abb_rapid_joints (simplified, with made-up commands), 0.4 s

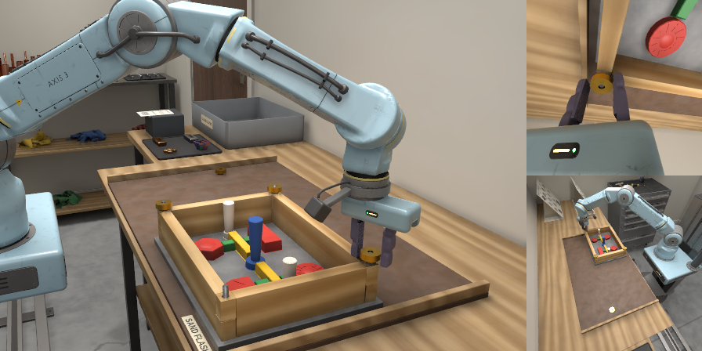R joints 41 56 6 62 -26 74 -81, 578 -411 100, 0 0 -100, -43 90 0, 36. Torso joints 519. Base. Camera 161 -979 445, 39 86 -32, 91 -41 1
MoveAbsJ [41.3,55.7,6.2,61.9,-26.3,73.9,-81.4], v10, fine, tool0;
g_MoveTo 36.3;
Set_torso [519.0];
Set_base [0.0,0.0,0.0];

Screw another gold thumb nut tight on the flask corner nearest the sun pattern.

MoveAbsJ [46.6,56.3,15.3,62.3,-34.9,74.3,-121.8], v100, fine, tool0;
Set_base [0.0,0.1,0.0];
